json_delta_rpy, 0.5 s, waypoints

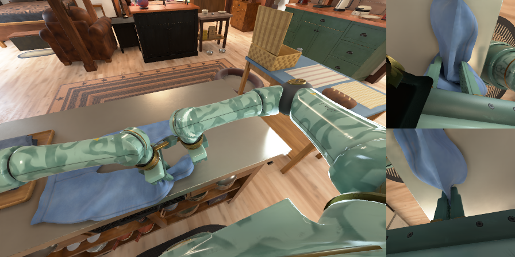R 368 -132 942, 0 -16 -99, 100 -1 1, 3. L 355 -15 934, 0 -31 -95, -100 1 0, 33. Base. Head -20 49. Camera 129 -27 1409, 62 -23 -75, -34 -94 0

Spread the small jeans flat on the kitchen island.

{"right": {"position": {"x": -0.2, "y": 0.3, "z": -0.2}, "grip": 0.05}, "left": {"position": {"x": -0.1, "y": 3.4, "z": 10.0}, "rotation": {"roll": 0.5, "pitch": -0.1, "yaw": 0.0}, "grip": 0.50}, "base": {"forward": 0.1, "left": -0.2, "turn_left": 0.0}, "head": {"pan": -0.1, "tilt": -0.2}}
